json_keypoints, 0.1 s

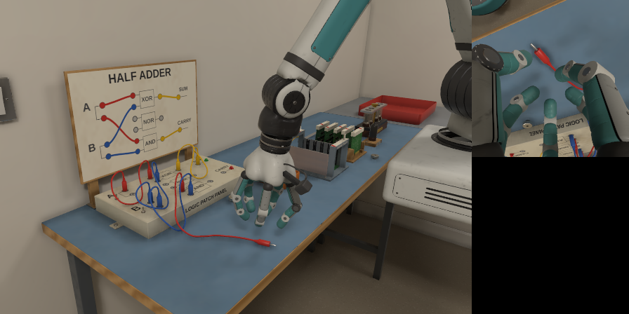R 378 282 73, 15 4 -99, 95 25 16, 53, tips 0 -47 147, 22 -7 146, 16 23 146, -17 23 147, -22 -6 146. Base. Camera 28 830 440, 56 -75 -35, -80 -61 1
{"arm": {"points": [359.8, 277.0, 192.0, 343.0, 272.5, 67.8, 412.7, 291.1, 79.2], "thumb": [0.0, -46.8, 146.9], "index": [21.6, -7.1, 146.5], "middle": [16.3, 23.1, 146.4], "ring": [-16.9, 23.1, 146.5], "little": [-21.8, -6.4, 146.4]}, "base": [0.0, 0.0, 0.000]}

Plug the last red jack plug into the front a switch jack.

{"arm": {"points": [364.0, 278.1, 161.1, 347.3, 273.5, 36.9, 416.8, 292.6, 48.3], "index": [21.5, -7.1, 146.5], "middle": [16.5, 22.8, 146.9], "ring": [-17.0, 23.2, 147.0], "little": [-21.7, -6.4, 146.4]}, "base": [0.0, 0.1, 0.000]}
